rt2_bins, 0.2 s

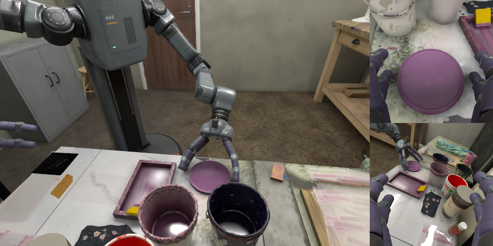R 509 -535 280, 64 69 -34, 77 -57 30, 151, tips 22 -87 176, 22 87 176, -22 87 176, -22 -87 176. L 723 -127 37, 34 -73 -59, -91 -42 0, 151, tips 22 87 176, 22 -88 176, -22 -88 176, -22 88 176. Camera 1001 -472 527, -61 56 -56, 71 70 -7

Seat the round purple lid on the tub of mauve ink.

0 128 128 128 128 128 128 0 128 128 128 128 128 128 128 128 128 128 128 128 128 128 124 128 128 128 30 128 120 128 128 136 128 128 136 128 128 120 128
